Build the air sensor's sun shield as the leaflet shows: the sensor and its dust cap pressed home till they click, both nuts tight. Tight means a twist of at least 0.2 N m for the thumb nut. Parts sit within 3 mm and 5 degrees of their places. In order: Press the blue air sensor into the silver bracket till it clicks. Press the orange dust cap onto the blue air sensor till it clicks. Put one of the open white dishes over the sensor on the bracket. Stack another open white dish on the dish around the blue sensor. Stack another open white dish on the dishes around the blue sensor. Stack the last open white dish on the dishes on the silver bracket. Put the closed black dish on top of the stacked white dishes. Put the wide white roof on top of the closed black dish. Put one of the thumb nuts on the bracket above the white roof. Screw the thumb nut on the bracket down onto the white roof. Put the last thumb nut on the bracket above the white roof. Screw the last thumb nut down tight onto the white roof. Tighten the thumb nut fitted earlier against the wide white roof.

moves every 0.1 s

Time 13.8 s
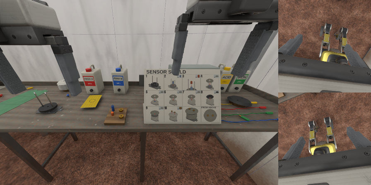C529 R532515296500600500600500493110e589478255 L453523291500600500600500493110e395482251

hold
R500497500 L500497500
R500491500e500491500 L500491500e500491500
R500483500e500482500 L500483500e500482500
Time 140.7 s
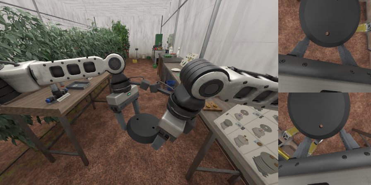C529 R516569300479597515556500583074e598530286 L492568316521597485445499417075e412522301

B508500500
B509500500
B509500500
B509500500
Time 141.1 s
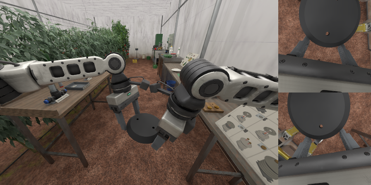C529 R516569300479597515556500583074e598530286 L492568316521597485445499417075e412522301

B510500500
B510500500
B510500500
B511500499
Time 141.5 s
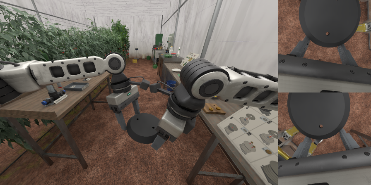C529 R516569300479597515556500583074e598530286 L492568316521597485445499417075e412522301

B511500499
B511500500
B511500501
B511500500
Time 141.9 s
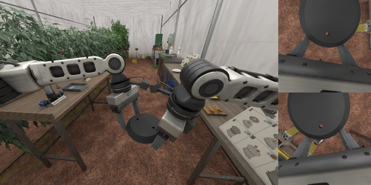C529 R516569300479597515556500583074e598530286 L492568316521597485445499417075e412522301

B511500500
B511500500
B511500500
B511500500
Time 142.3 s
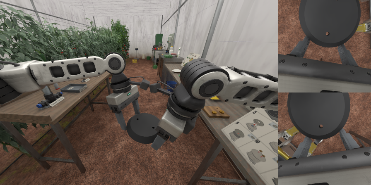C529 R516569300479597515556500583074e598530286 L492568316521597485445499417075e412522301

B511500500
B511500500
B511500500
B510500500
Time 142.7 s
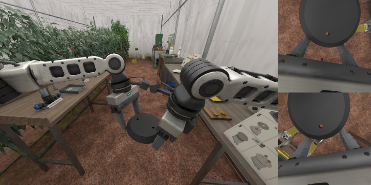C529 R516569300479597515556500583074e598530286 L492568316521597485445499417075e412522301

B510500500
B510500500
B509500500
B509500500
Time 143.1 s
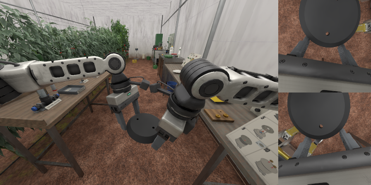C529 R516569300479597515556500583074e598530286 L492568316521597485445499417075e412522300

B509500500
B508500500
B507500500
B507500500
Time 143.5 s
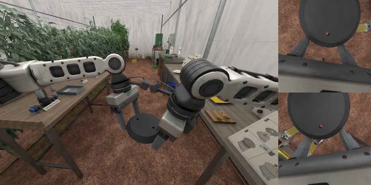C529 R516569300479597515556500583074e598530286 L492568316521597485445499417075e412522301

B507500500
B507500500
B506500500
B505500500
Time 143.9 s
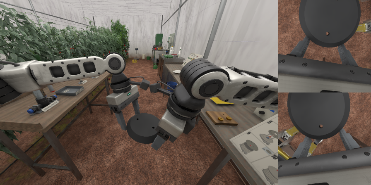C529 R516569300479597515556500583074e598530286 L492568316521597485445499417075e412522301

B504500500
B504500500
B504500500
hold
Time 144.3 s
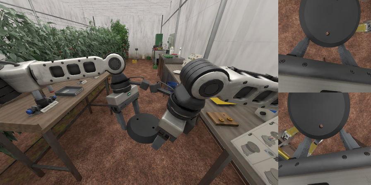C529 R516569300479597515556500583074e598530286 L492568316521597485445499417075e412522301

B502500500
hold
hold
B503500500
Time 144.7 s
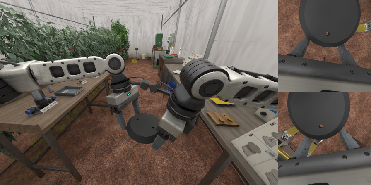C529 R516569300479597515556500583074e598530286 L492568316521597485445499417075e412522301

B514500500
B530500500
B544500499
B551500499
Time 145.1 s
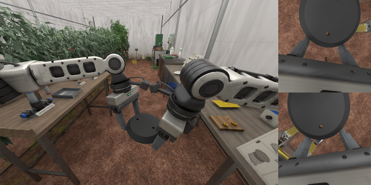C529 R516569300479597515556499583074e598530286 L492568316521597485445500417075e412522301

B550500500
B542500500
B528500500
B511500500
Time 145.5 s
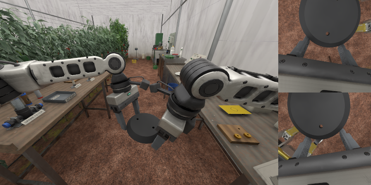C529 R516569299479597515556500583074e598530285 L492569316521597485445499417075e412522300

hold
B498500500
B501500500
B503500500
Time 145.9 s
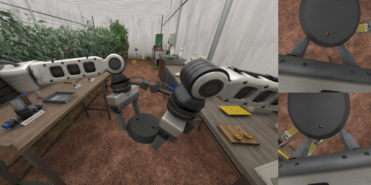C529 R516569300479597515556500583074e598530286 L492568316521597485445499417075e412522301

B504500500
B504500500
B504500500
B505500500
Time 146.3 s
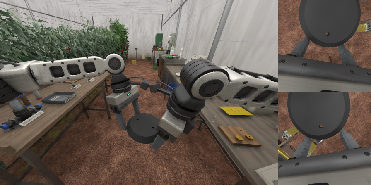C529 R516569300479597515556500583074e598530286 L492568316521597485445499417075e412522301

B506500500
B506500500
B506500500
B507500500
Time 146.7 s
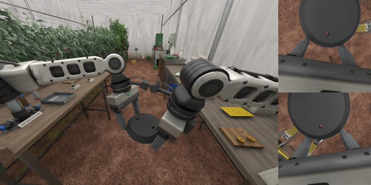C529 R516569300479597515556500583074e598530286 L492568316521597485445499417075e412522301

B507500500
B508500500
B508500500
B509500500
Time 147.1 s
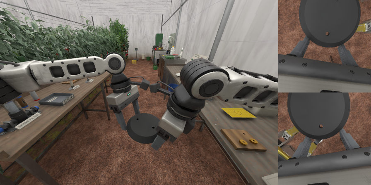C529 R516569300479597515556500583074e598530286 L492568316521597485445499417075e412522301

B509500500
B510500500
B510500500
B510500500
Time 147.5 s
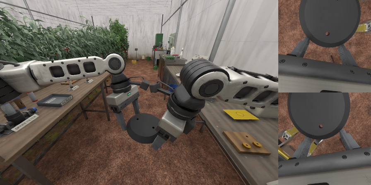C529 R516569300479597515556500583074e598530286 L492568316521597485445499417075e412522301

B510500500
B511500500
B511500500
B511500500
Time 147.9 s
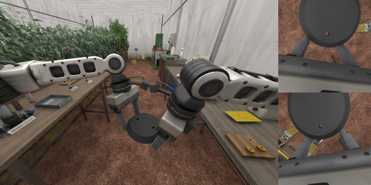C529 R516569300479597515556500583074e598530286 L492568316521597485445499417075e412522301

B511500500
B511500500
B511500500
B511500500
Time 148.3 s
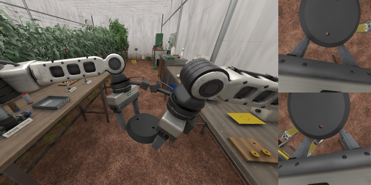C529 R516569300479597515556500583074e598530286 L492568316521597485445499417075e412522301

B511500500
B511500500
B511500500
B511500500
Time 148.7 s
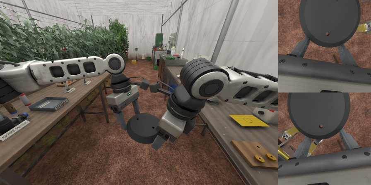C529 R516569300479597515556500583074e598530286 L492568316521597485445499417075e412522301

B510500500
B510500500
B510500500
B510500500
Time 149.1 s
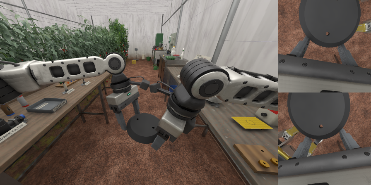C529 R516569300479597515556500583074e598530286 L492568316521597485445499417075e412522301

B509500500
B509500500
B509500500
B509500500
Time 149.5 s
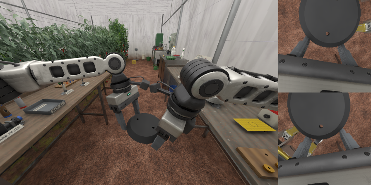C529 R516569300479597515556500583074e598530286 L492568316521597485445499417075e412522301

B508500500
B507500500
B506500500
B506500500
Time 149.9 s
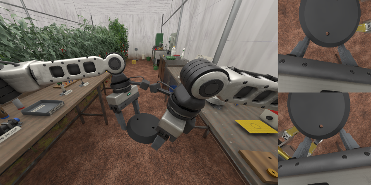C529 R516569300479597515556500583074e598530286 L492568316521597485445499417075e412522301

B506500500
B506500500
B505500500
B504500500
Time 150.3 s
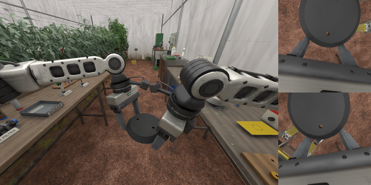C529 R516569300479597515556500583074e598530286 L492568316521597485445499417075e412522301

B503500500
B502500500
B502500500
hold
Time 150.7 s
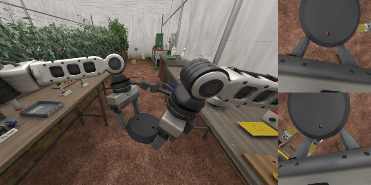C529 R516569300479597515556500583074e598530286 L492568316521597485445499417075e412522301

hold
B503500500
B514500500
B529500499
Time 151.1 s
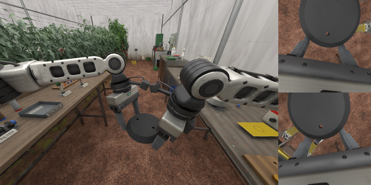C529 R516569300479597515556499583074e598531287 L492568316521597486445500417075e412522302

B543500499
B551500500
B551500500
B542500500
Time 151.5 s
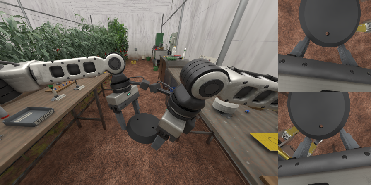C529 R516569300479597515556500583074e598530286 L492568316521597485445499417075e412522300

B527500500
B511500500
hold
hold
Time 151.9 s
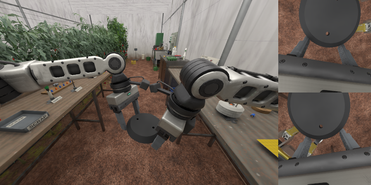C529 R516569300479597515556500583074e598530286 L492568316521597485445499417075e412522301

B500500500
B503500500
B504500500
B504500500
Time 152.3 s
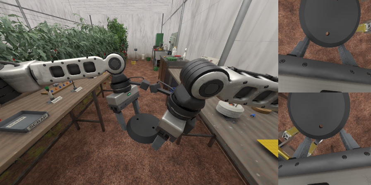C529 R516569300479597515556500583074e598530286 L492568316521597485445499417075e412522301

B504500500
B505500500
B506500500
B506500500
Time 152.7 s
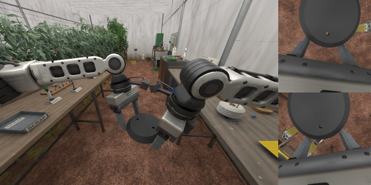C529 R516569300479597515556500583074e598530286 L492568316521597485445499417075e412522301

B506500500
B507500500
B508500500
B508500500
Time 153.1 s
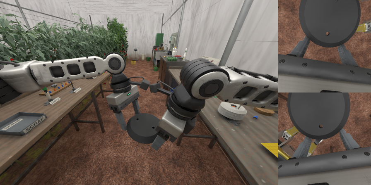C529 R516569300479597515556500583074e598530286 L492568316521597485445499417075e412522301

B508500500
B509500500
B509500500
B509500500
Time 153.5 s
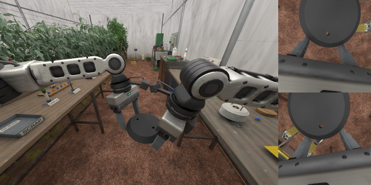C529 R516569300479597515556500583074e598530286 L492568316521597485445499417075e412522301

B510500500
B510500500
B510500500
B511500500
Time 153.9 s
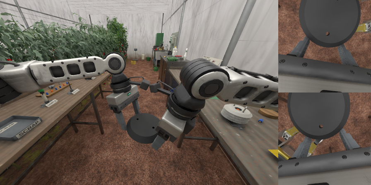C529 R516569300479597515556500583074e598530286 L492568316521597485445499417075e412522301

B511500500
B511500500
B511500500
B511500500
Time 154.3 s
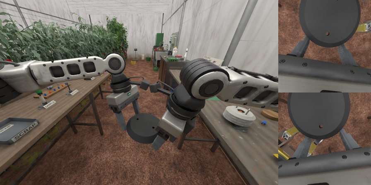C529 R516569300479597515556500583074e598530286 L492568316521597485445499417075e412522301

B511500500
B511500500
B511500500
B511500500
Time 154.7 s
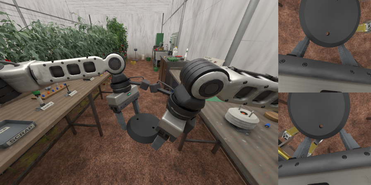C529 R516569300479597515556500583074e598530286 L492568316521597485445499417075e412522301

B511500500
B511500500
B511500500
B510500500
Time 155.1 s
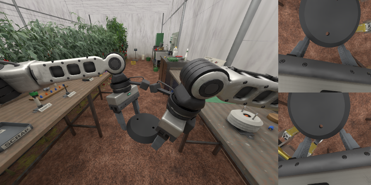C529 R516569300479597515556500583074e598530286 L492568316521597485445499417075e412522301

B510500500
B510500500
B509500500
B509500500
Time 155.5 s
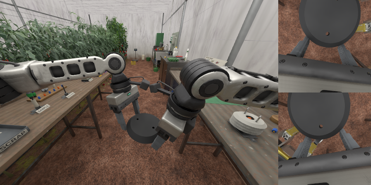C529 R516569300479597515556500583074e598530286 L492568316521597485445499417075e412522300

B509500500
B508500500
B508500500
B507500500
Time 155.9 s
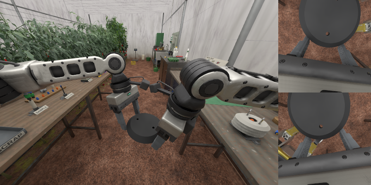C529 R516569300479597515556500583074e598530286 L492568316521597485445499417075e412522301

B507500500
B506500500
B506500500
B505500500
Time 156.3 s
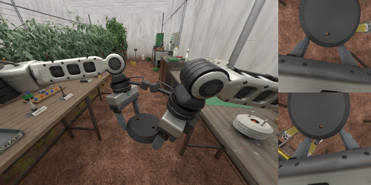C529 R516569300479597515556500583074e598530286 L492568316521597485445499417075e412522301

B505500500
B504500500
B503500500
B503500500
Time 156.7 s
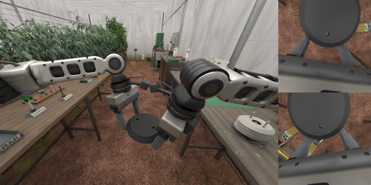C529 R516569300479597515556500583074e598530286 L492568316521597485445499417075e412522301

hold
B501500500
hold
B501500500
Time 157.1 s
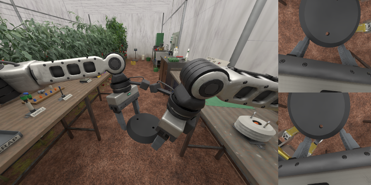C529 R516569300479597515556500583074e598530286 L492568316521597485445499417075e412522301

B502500500
B503500500
B504500500
B506500500
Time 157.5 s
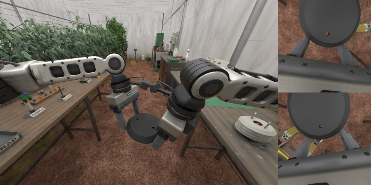C529 R516569300479597515556500583074e598530286 L492568316521597485445499417075e412522301

B507500500
B508500500
B509500500
B510500500
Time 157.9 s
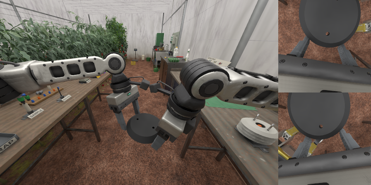C529 R516569300479597515556500583074e598530286 L492568316521597485445499417075e412522301

B511500500
B511500500
B510500500
B509500500
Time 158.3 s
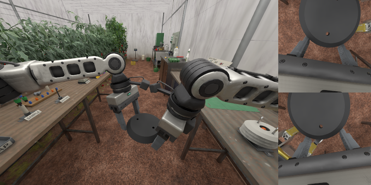C529 R516569300479597515556500583074e598530286 L492568316521597485445499417075e412522301

B509500500
B508500500
B507500500
B506500500
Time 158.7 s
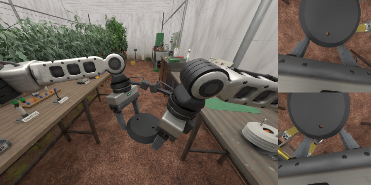C529 R516569300479597515556500583074e598530286 L492568316521597485445499417075e412522300

B505500500
hold
hold
B501500500
